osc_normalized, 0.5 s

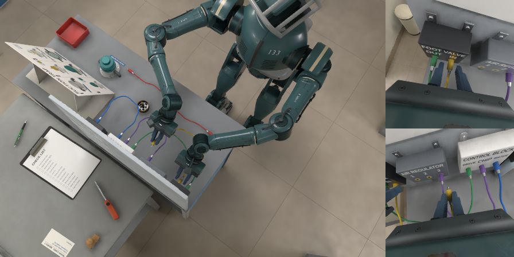R 645 -141 1054, 61 0 -79, 2 -100 1, 13. L 705 39 1022, 62 1 -78, 1 -100 -1, 29. Base. Camera 872 188 2431, -25 -16 -95, -59 81 2

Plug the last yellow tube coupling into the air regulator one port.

[0.026, 0.171, -0.046, 0.000, 0.000, 0.000, 0.99, -0.304, 0.295, 0.313, -0.003, 0.010, 0.095, 0.45, 0.000, 0.000, 0.000]
